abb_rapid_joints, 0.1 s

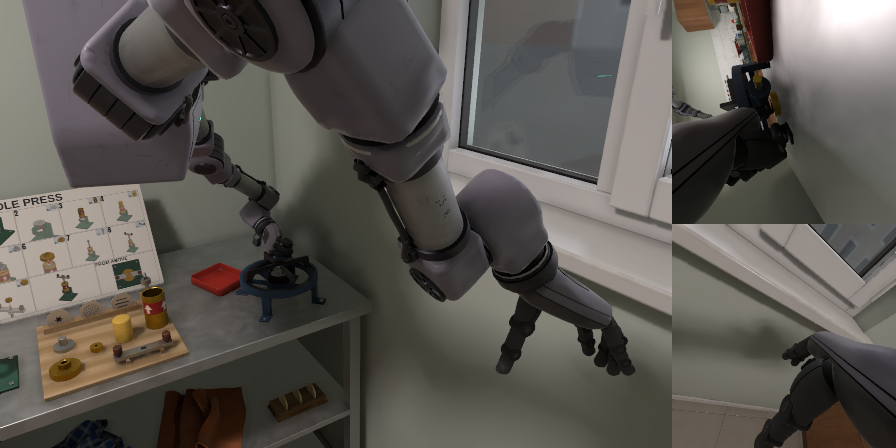R joints -46 118 119 14 -26 106, 487 -386 300, 0 0 -100, 100 0 0, 96, tips 15 -12 123, 26 105 124, 5 106 125, -16 106 122, -40 102 103. L joints -3 45 38 123 -90 158, 281 488 25, 81 -35 -46, 40 92 0, 0, tips 32 -83 87, 30 -143 97, 5 -40 64, -11 -37 58, -27 -36 55. Torso joints 611. Base. Camera 148 -830 674, 17 91 -37, 98 -19 -1
T_ROB_R: MoveAbsJ [-46.1,118.2,118.8,13.9,-26.2,105.9], vmax, fine, tool0;
T_ROB_R: g_MoveTo 96.0;
T_ROB_R: Set_thumb [15.0,-12.0,123.1];
T_ROB_R: Set_index [25.9,105.4,124.4];
T_ROB_R: Set_middle [5.0,106.3,125.3];
T_ROB_R: Set_ring [-16.1,106.2,121.7];
T_ROB_R: Set_little [-39.7,102.0,103.2];
T_ROB_L: MoveAbsJ [-3.1,44.9,38.1,123.4,-90.2,157.9], vmax, fine, tool0;
T_ROB_L: g_MoveTo 0.0;
T_ROB_L: Set_thumb [31.8,-83.3,87.3];
T_ROB_L: Set_index [30.3,-143.0,96.9];
T_ROB_L: Set_middle [5.0,-40.3,64.3];
T_ROB_L: Set_ring [-11.2,-37.0,58.3];
T_ROB_L: Set_little [-26.8,-36.2,54.7];
Set_torso [610.6];
Set_base [0.0,0.0,0.0];

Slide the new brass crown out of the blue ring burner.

T_ROB_R: MoveAbsJ [-46.0,118.2,118.9,14.0,-26.2,105.8], vmax, fine, tool0;
T_ROB_L: MoveAbsJ [-3.6,44.6,39.7,123.3,-89.8,159.5], vmax, fine, tool0;
T_ROB_L: Set_thumb [31.8,-82.9,86.7];
T_ROB_L: Set_index [29.9,-142.7,96.6];
T_ROB_L: Set_middle [5.0,-40.4,64.3];
T_ROB_L: Set_ring [-10.9,-37.1,58.2];
T_ROB_L: Set_little [-27.1,-36.2,54.6];
Set_base [-0.1,0.0,0.0];
